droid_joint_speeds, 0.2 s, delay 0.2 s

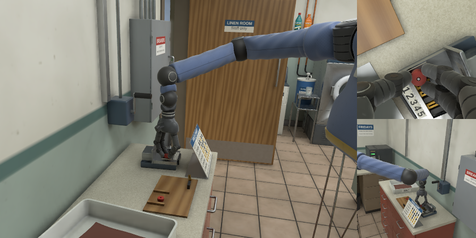R joints 76 64 -93 98 -75 -9 164, 697 -503 84, 1 0 -100, 77 -64 0, 14, tips 0 -19 176, 15 17 178, -15 18 178. Torso joints 902. Camera 676 745 650, -2 -95 -30, -100 1 3

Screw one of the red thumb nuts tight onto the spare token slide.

[0.02, 0.02, -0.01, 0.05, 0.00, -0.02, -0.35, 0.88, 0.000, -0.015, 0.006, 0.000, 0.017, 0.005, 0.000, 0.013, 0.001, 0.000]
